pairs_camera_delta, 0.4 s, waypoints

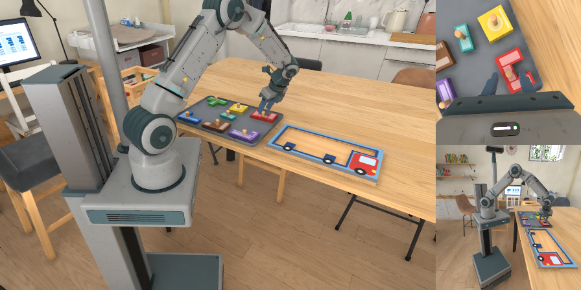R 203 -159 1119, -24 58 78, 79 -35 50, 45. Base. Camera 555, -2 -83 -56

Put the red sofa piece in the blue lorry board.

position x=-3 y=+15 z=+18 rotation rx=+0.0 ry=+0.1 rz=+0.0 grip=-20 | base forward=+0 left=+0 turn_left=+0.0
